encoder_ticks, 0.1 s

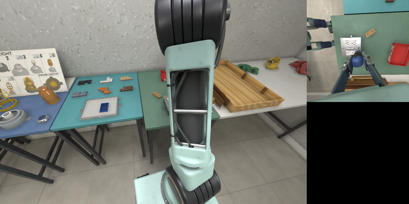R joints -11 21 -42 81 16 85 -130, 485 -157 222, -2 4 -100, 99 14 -1, 31. Torso joints 261. Base. Camera -2 114 549, 68 -18 -71, -26 -97 0
1924,2290,1566,2973,2227,3014,573,31,261,0,0,2048

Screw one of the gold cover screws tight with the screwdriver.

1892,2290,1526,2989,2240,3000,821,1,261,0,0,2048
